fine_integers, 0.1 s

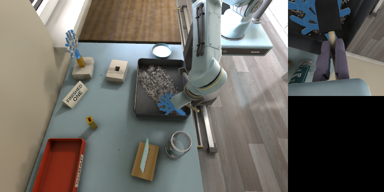R 567 -335 76, -11 -7 -99, -53 85 0, 9. Base. Camera 865 -497 614, -51 0 -86, -2 100 1
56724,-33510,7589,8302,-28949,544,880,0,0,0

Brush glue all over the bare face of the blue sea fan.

56081,-33687,6982,7708,-29204,441,0,3,0,0
